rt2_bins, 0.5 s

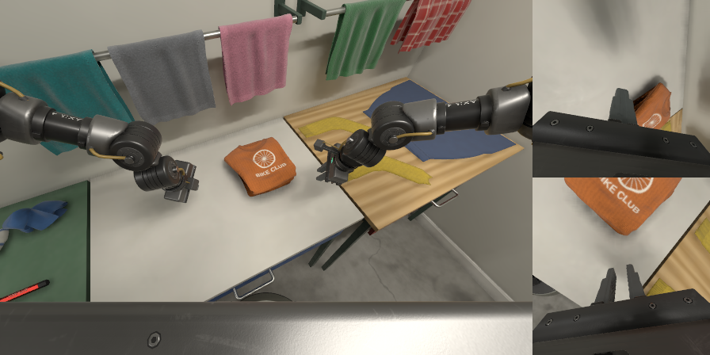R 538 -183 998, 31 27 -91, 95 -19 26, 20. L 495 235 987, 42 -6 -91, 88 -21 42, 0. Base. Head 0 54. Camera 123 0 1558, 58 0 -81, 0 -100 0

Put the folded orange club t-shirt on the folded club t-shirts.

0 128 128 128 128 128 128 209 172 111 125 151 128 78 181 128 128 128 128 128
